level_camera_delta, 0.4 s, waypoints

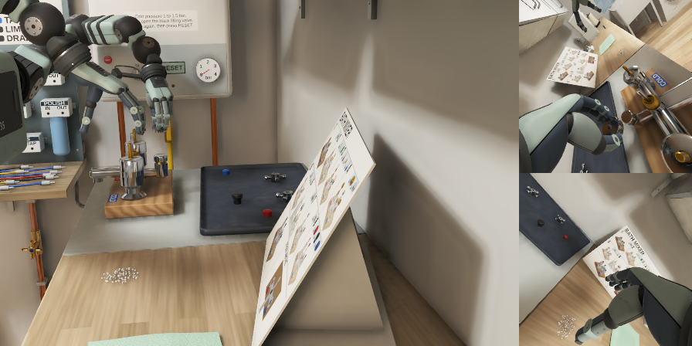R -258 184 1004, 0 100 0, 100 0 0, 81, tips 13 -10 103, 18 89 104, 3 90 105, -11 90 102. L -254 257 1431, 1 100 0, -46 0 89, 27, tips 12 -19 104, 20 -59 105, 5 -60 105, -8 -36 47. Base. Camera 433, -1 26 97, 100 2 0

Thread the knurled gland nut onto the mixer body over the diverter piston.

R500500500500500500500 L444480458500521502485t501485496i499506499m500508497r500500500 B500500500
